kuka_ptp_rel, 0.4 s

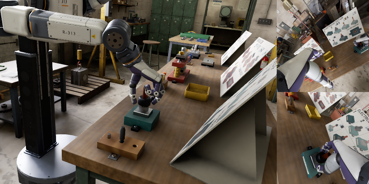R joints 78 55 -80 74 98 -53 -25, 658 -335 928, -1 -1 -100, 78 62 -1, 46, tips 15 16 124, 24 77 125, 6 77 125, -10 40 66, -22 39 60. L joints 123 9 -82 84 85 -97 75, 517 -59 1269, 0 0 -100, -100 0 0, 96, tips 15 12 123, 21 -106 124, 4 -106 125, -13 -107 122, -28 -104 102. Torso joints 683. Camera 832 -931 1192, -29 89 -36, 93 35 10

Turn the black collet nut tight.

R: PTP_REL {A1 0.73, A2 -12.91, A3 5.88, A4 -26.13, A5 11.45, A6 -26.21, A7 -46.40}
R: GRIP(43.8)
R: SET_thumb({thumb_x -0.2, thumb_y 1.9, thumb_z 0.2})
R: SET_index({index_x 0.0, index_y -3.2, index_z 0.0})
R: SET_middle({middle_x 0.0, middle_y -2.5, middle_z -0.1})
L: PTP_REL {A1 0.01, A2 0.05, A3 0.02, A4 0.08, A5 0.01, A6 -0.01, A7 0.03}
